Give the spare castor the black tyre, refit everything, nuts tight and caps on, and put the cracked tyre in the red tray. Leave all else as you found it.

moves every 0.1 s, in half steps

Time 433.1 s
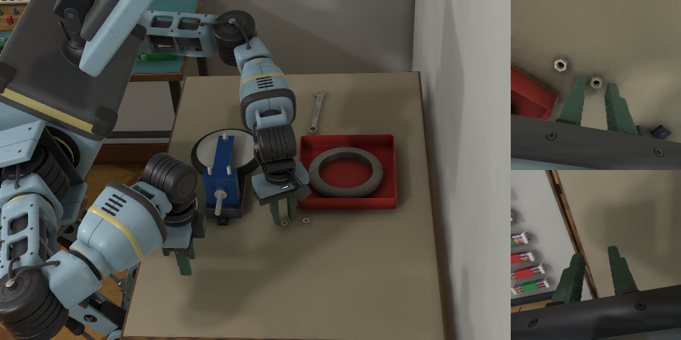C541 R448791516500600500508500600030e395749461 L491827578500600501407500463024e469755650

L498522499
L498510499
L500504500
hold
L500500500498500499476
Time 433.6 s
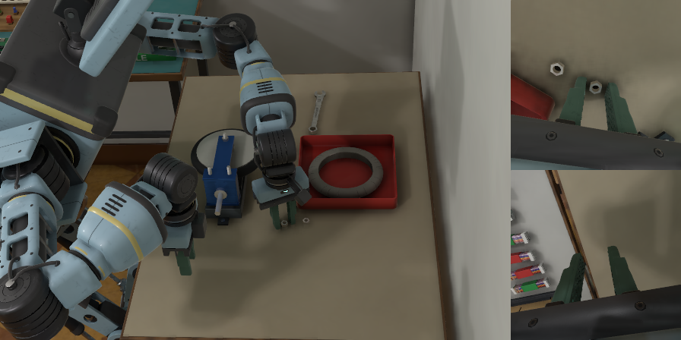C541 R448791516500600500508500600030e395749461 L491829578500600501407500463024e469756650

L500500500
L500500500500500500500
hold
L500500500
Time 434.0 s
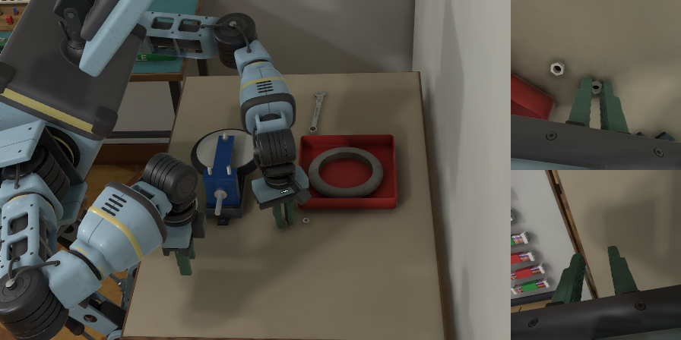C541 R448791516500600500508500600030e395749461 L491829578500600500407501463012e469756650

hold
hold
L500464500500474500500
L500426500500446500500
L496408502500422500500
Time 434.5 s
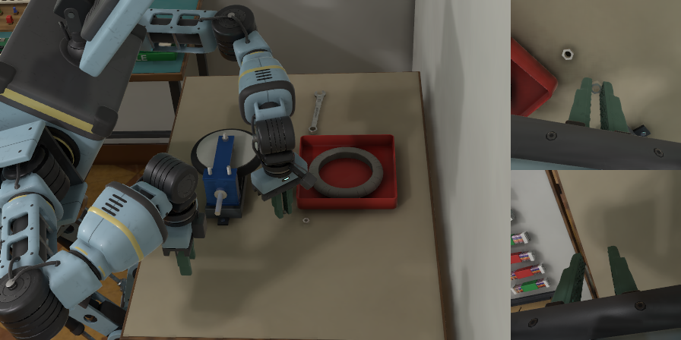C541 R448791516500600500508500600030e395749461 L491818578501600500420501440012e469752651

L490406505499406502500
L485404508499396502500
L478410510500396500500e488426514
L463420516500398500500e484420518
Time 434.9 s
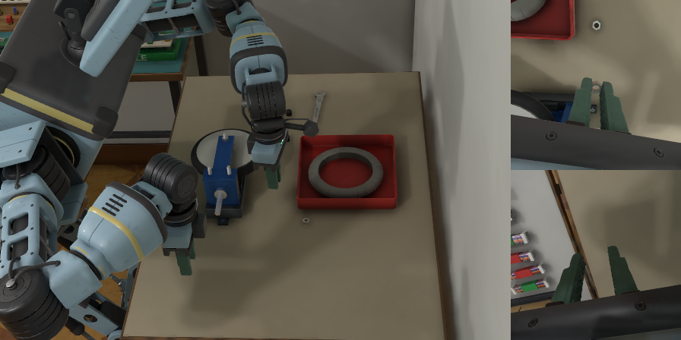C541 R448791516500600500508500600030e395749461 L486798580501600500485500401012e468738654

L451430524500400500500e484428528
L440456530499404502500e486442535
L430480535499406502500
L426496537500406503500
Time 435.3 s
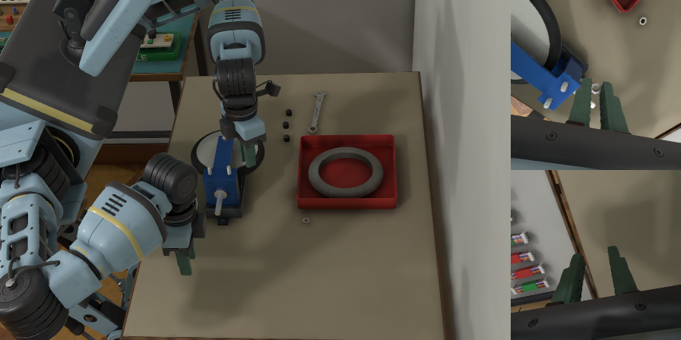C541 R448791516500600500508500600030e395749461 L472789587501600500555499417012e464724662

L429500534500406503500
L445500527500424503500
L476500513500462500500
hold
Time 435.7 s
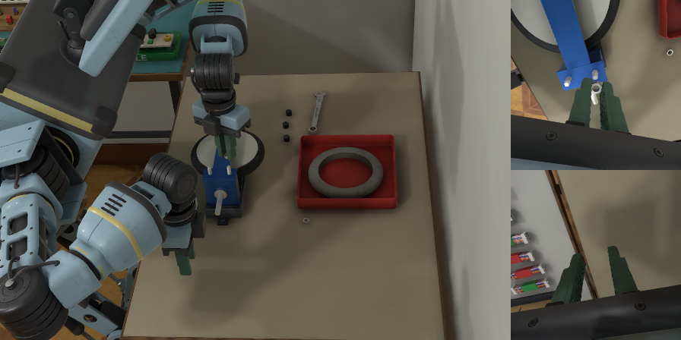C541 R448791516500600500508500600030e395749461 L463789592501600500585500448012e462717666

hold
L500500500
L498510499
L497530497
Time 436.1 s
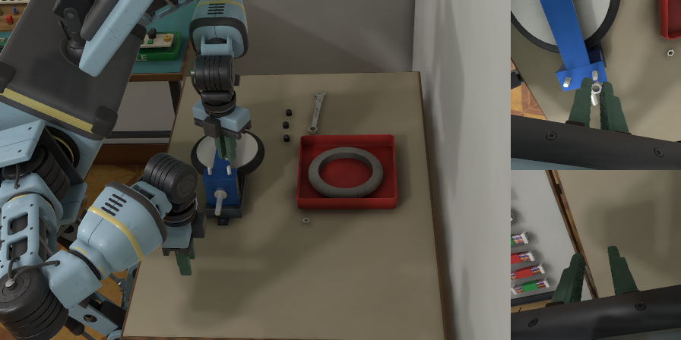C541 R448791516500600500508500600030e395749461 L463791591501600500585500448012e462717666

L497542497
L498536499
L500526500
L500526500
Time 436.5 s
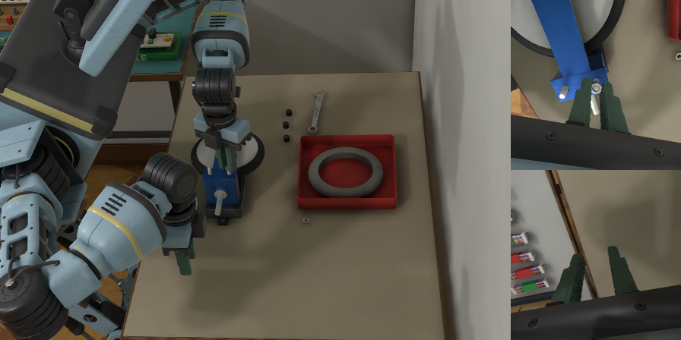C541 R448791516500600500508500600030e395749461 L463798591501600500585500448012e463721665

L500518500
L498506499
hold
hold
L498504499500546503500e504510501
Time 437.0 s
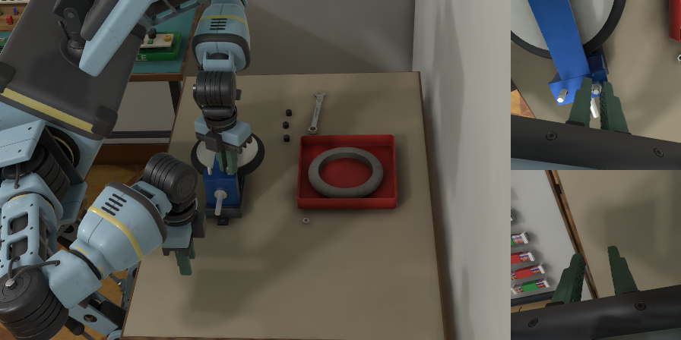C541 R448791516500600500508500600030e395749461 L463799591501600500585500448012e464721664

L498504499500594503500
L498504499500612500500
L498504499500614500500
L498504499499614502500
